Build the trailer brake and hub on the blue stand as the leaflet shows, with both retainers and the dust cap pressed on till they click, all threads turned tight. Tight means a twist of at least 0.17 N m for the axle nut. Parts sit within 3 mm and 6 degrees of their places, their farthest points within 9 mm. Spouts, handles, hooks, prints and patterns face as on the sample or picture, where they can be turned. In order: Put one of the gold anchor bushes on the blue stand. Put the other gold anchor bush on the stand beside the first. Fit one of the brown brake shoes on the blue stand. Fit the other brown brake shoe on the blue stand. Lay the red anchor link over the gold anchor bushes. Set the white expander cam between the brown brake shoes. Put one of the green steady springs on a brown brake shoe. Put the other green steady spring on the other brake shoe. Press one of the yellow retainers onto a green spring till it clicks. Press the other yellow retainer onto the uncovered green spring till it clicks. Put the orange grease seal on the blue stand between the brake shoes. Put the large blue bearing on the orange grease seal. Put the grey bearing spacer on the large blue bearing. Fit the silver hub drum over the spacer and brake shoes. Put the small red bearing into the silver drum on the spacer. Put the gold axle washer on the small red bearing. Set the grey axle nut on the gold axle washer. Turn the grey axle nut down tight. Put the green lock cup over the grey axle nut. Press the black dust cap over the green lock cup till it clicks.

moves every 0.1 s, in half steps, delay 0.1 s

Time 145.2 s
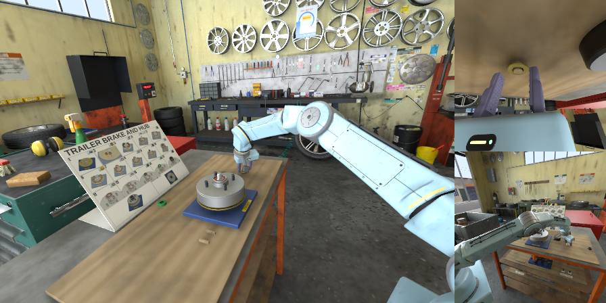C521 R507605463489595529406500466041e561535385

R504504501
hold
hold
R500500500500500500483
hold
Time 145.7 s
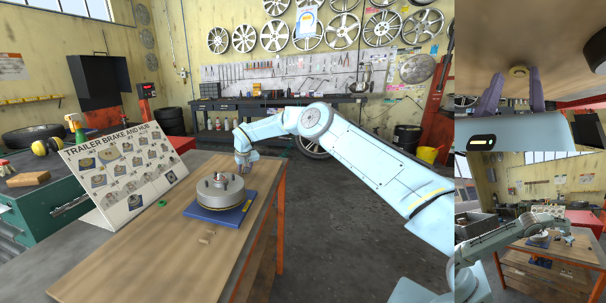C521 R507606463489595529406500466041e561535385

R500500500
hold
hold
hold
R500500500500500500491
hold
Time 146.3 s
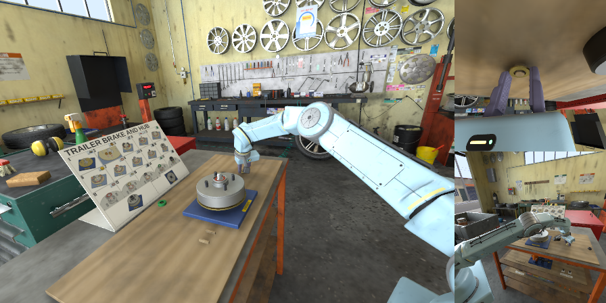C521 R507606463489595529406500466030e561535385

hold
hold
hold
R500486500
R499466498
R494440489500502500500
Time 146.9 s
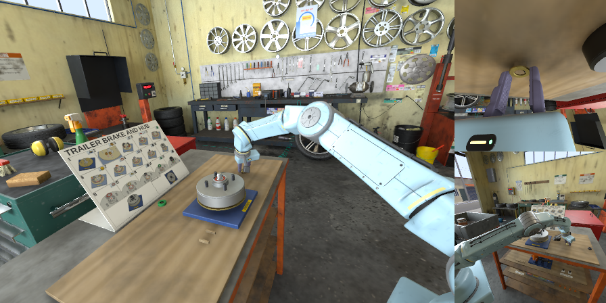C521 R507604463489595529406500466029e561535385

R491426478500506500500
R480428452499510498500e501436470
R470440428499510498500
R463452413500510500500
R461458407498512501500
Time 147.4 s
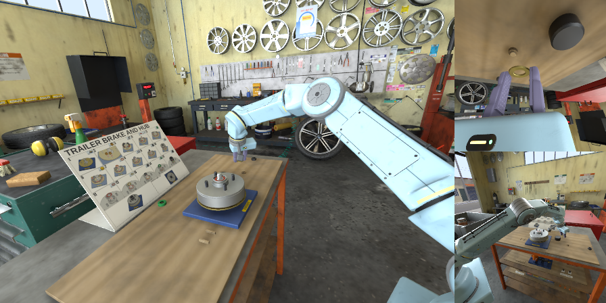C521 R502586450492595530404500473030e561520378

R461462406498512501500
R459466406499512498500
R459466406499512498500
R458464404500512500500
R462468409500512500500e484460452
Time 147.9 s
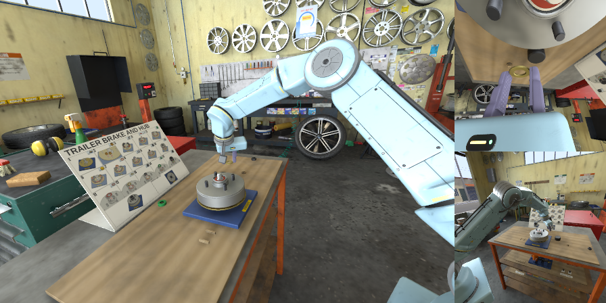C521 R491576424496595531401500485029e556502364

R463476413500510500500
R473496435500506500500
R483512461500504500500
R493514484
hold
